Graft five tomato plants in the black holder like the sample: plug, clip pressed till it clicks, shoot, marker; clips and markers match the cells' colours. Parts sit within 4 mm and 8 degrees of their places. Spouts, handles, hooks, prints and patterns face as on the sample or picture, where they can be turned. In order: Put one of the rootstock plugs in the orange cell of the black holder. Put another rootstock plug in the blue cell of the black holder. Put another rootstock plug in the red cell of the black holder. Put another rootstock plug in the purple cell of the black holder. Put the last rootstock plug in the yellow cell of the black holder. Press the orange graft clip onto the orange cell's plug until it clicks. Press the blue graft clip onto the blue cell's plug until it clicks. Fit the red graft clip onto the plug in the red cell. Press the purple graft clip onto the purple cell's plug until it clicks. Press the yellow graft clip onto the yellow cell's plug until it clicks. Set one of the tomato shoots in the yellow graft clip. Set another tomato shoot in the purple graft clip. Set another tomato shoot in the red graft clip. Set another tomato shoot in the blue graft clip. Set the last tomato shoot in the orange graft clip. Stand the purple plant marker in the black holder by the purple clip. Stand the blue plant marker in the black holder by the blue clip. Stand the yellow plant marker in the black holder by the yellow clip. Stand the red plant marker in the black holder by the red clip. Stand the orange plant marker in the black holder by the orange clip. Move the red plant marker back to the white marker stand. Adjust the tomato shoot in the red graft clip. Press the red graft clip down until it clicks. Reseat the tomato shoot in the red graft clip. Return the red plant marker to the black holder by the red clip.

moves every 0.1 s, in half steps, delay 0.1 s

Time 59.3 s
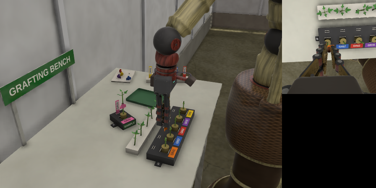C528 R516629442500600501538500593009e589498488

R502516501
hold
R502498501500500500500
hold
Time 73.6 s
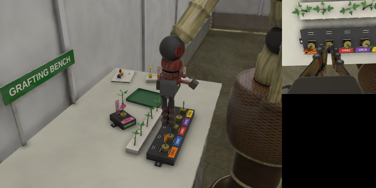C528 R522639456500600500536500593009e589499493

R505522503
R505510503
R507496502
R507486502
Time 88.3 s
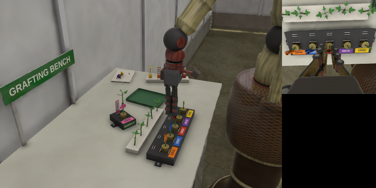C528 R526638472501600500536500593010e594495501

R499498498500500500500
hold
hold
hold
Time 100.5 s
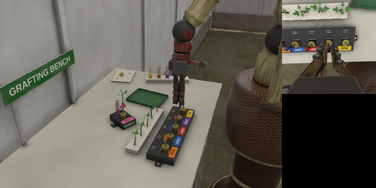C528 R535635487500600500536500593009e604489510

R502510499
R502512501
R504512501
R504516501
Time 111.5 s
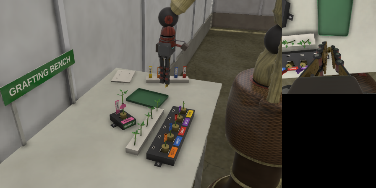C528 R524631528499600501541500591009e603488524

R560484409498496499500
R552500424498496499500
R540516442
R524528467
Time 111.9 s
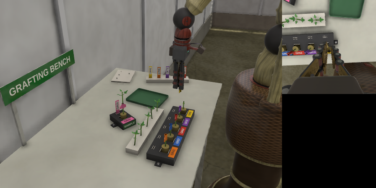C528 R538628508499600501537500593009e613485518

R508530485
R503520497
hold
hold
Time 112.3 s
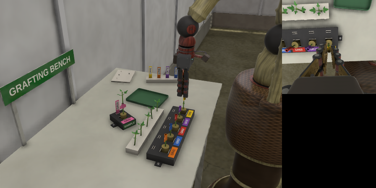C528 R541635503500600500537500593009e610487517

hold
hold
hold
R500504500499500502500
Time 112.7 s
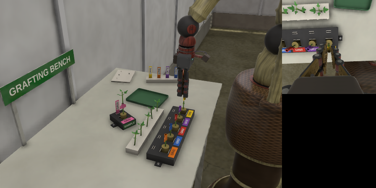C528 R541634503500600500537500593009e610487517

R500508500497500505500
R502512501497500505500
R504512501
R504512501
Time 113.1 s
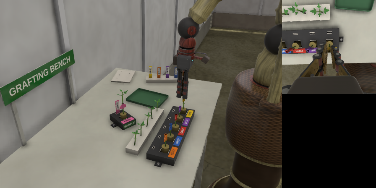C528 R540636503498600498537502593009e610487517

R502512499
R502516499
R504520499
R502526501
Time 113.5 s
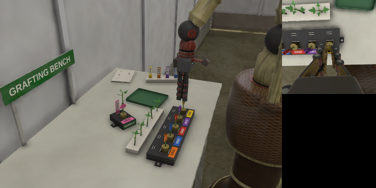C528 R541639503498600498537503593009e608488517

R502534501
hold
hold
R504522501
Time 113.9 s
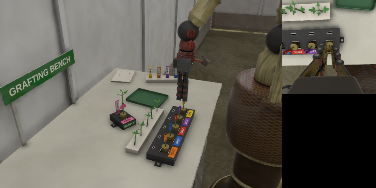C528 R541639503498600498537503593009e606489516

R504510501
R504496501
R504486501
R504484501
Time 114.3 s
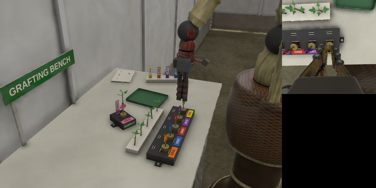C528 R540639503498600498537503593009e608489516

R504486501
hold
hold
hold
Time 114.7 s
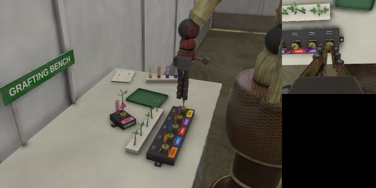C528 R541637503498600498537503593009e609488517

R502504499
R502510501500500500510
R504508501500500500509
hold
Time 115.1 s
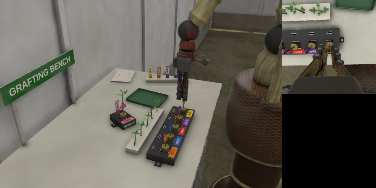C528 R541639503498600498537503593009e608488517

hold
hold
hold
hold
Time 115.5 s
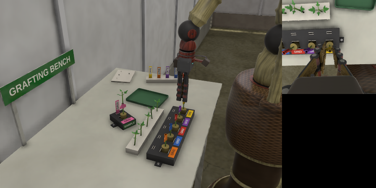C528 R541639503498600498537503593018e608488517

hold
R502486499
R500474500
R486460502
R469456506500500500494
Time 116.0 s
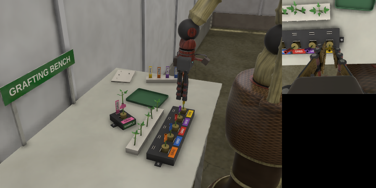C528 R540637503498600498537503593018e610487517

R438468508
R414486511501498498500
R404500513503498497500
R408504512
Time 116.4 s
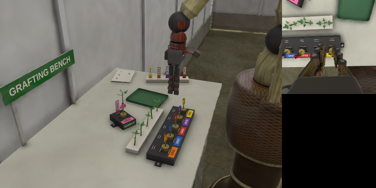C528 R531631504498600498537503593018e604488517

R432516510502500501500
R458528507
R482532503501500502500
R496526501
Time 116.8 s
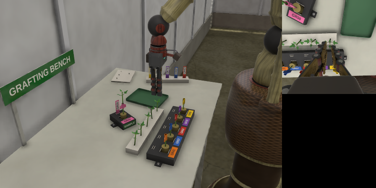C528 R513635506501600500536500593012e591494516

R502514499
hold
hold
hold
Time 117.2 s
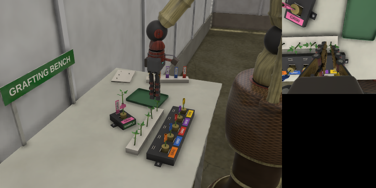C528 R512639506500600500536500593012e588496516

R505504503504502501500
R503512505506502500500
R503520505507502502500
R503522503507502502500
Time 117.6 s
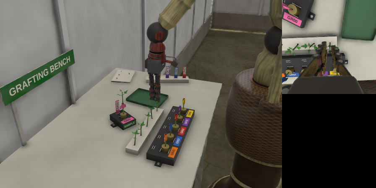C528 R512641507500600503537498593012e587497515

R505520503
R502514501
R503506503
hold
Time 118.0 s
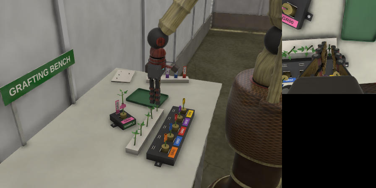C528 R512645507499600505538496593012e585499514

hold
R502496499500500500494
R502496499500500500488
hold
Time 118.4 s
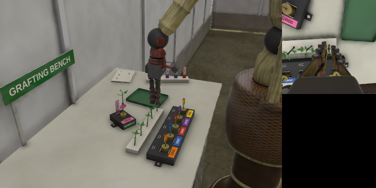C528 R512646508499600505538496593012e585499515

hold
hold
hold
hold
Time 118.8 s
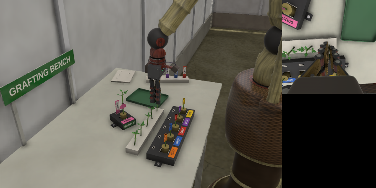C528 R512646508499600505538496593003e585499515

hold
R502484499
R504470499
R508450498
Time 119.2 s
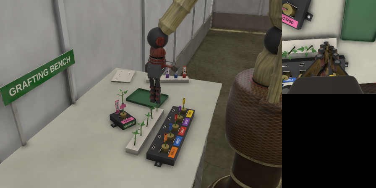C528 R512644507499600505538496593001e585499515

R514438496
R531428494
R552424492498500499500
R570422491496498499500
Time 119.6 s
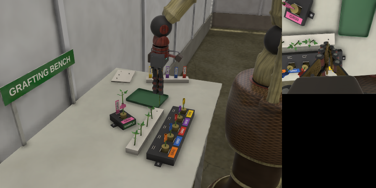C528 R516632507499600505538496593001e593493515

R580424489495498497500
R586428487495500497500
R581434486495500497500
R570458489
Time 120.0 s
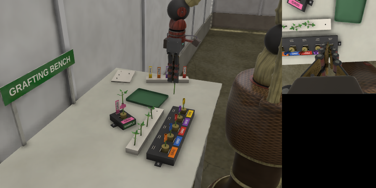C528 R530618505498600502537499593001e613484518

R552486492497500497500
R528512495
R510524497
R504518499
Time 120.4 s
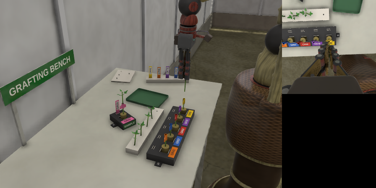C528 R541615503500600500537500593001e623481519

hold
hold
hold
hold
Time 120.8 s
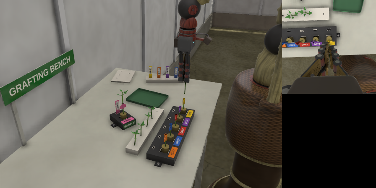C528 R541617503500600500537500593001e622482519

R502506499
R502516499
R502522501
R502522501
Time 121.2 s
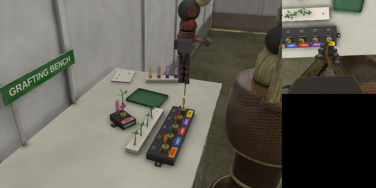C528 R541619503500600500537500593001e620482519

R502520499
R502518499
R502518499
R504514501500500500510
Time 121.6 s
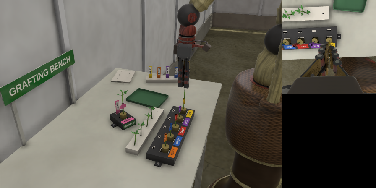C528 R541624503500600500537500593001e617484518

R504508501500500500507
hold
hold
hold
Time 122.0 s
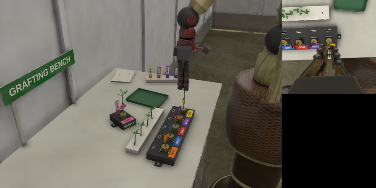C528 R541626503500600500537500593007e615484518

hold
hold
hold
hold
hold
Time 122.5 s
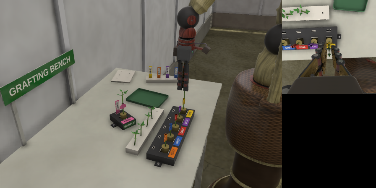C528 R541626503500600500537500593013e615484518

hold
hold
hold
hold
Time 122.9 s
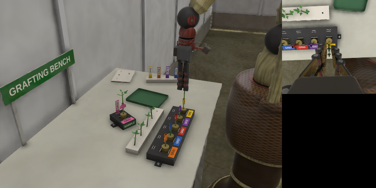C528 R541626503500600500537500593013e616484518

hold
R502484501
R500472500
R487460499
R470464498500504500500
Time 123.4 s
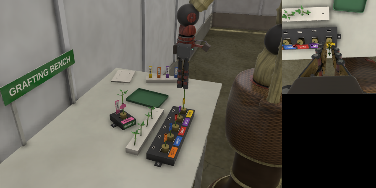C528 R540623503500600500537500593013e617484518

R441488497500508500500
R417518493500510500500
R407538486500512500500
R405542478501512502500
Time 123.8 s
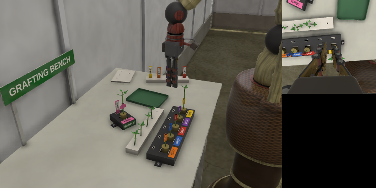C528 R529621502501600500541500591013e609485517

R416542471501512502500
R427542468501510502500
R445546471499508502500
R461550479
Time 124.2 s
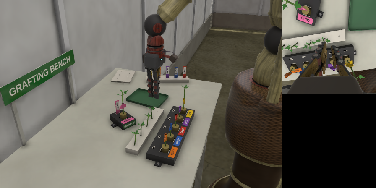C528 R509632496501600501549499587013e590494512

R481544491499502502500
R495532497
R504516499
hold
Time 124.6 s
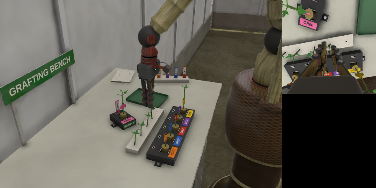C528 R505641494501600500550500587013e582501510

hold
hold
R500504500504502493500
R498512501508502483500
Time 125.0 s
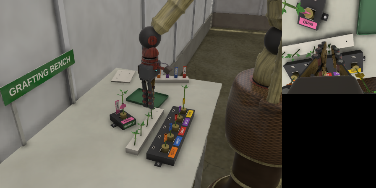C528 R505641493501600500550500586013e582501510

R498518499
R502518499502500493500
R506508500
hold
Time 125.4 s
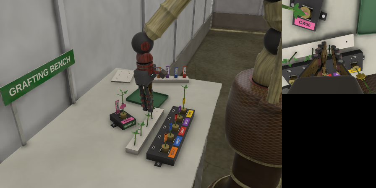C528 R505646493509599504551492586013e576505508

R504494501501500502487
hold
hold
hold
